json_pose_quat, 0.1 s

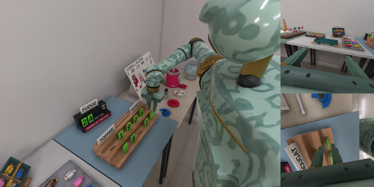R 338 -367 95, 0 0 -100, -93 38 0, 24. L 277 376 82, 97 -22 -7, -23 -97 -13, 110. Base. Camera 298 301 645, 13 -82 -56, -99 -16 0
{"right": {"position": [0.338, -0.367, 0.095], "rotation": [0.001, 0.558, -0.830, 0.000], "gripper": 0.024}, "left": {"position": [0.277, 0.376, 0.082], "rotation": [0.029, 0.720, -0.129, 0.681], "gripper": 0.110}, "base": [0.000, 0.000, 0.000]}

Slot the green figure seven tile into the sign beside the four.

{"right": {"position": [0.339, -0.366, 0.086]}}
